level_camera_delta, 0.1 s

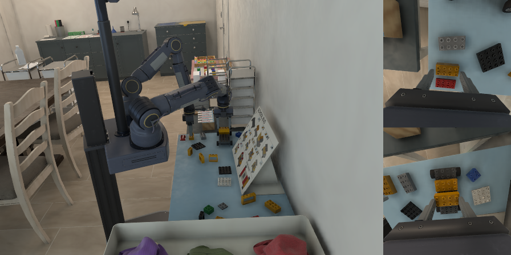R 140 789 1679, 0 100 0, 100 0 -9, 57. L -63 837 1739, 0 100 0, 0 0 -100, 64. Base. Camera 883, -3 42 91, 100 7 0

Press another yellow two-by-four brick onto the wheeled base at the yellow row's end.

R500508498500500500489 L500510500 B500500500
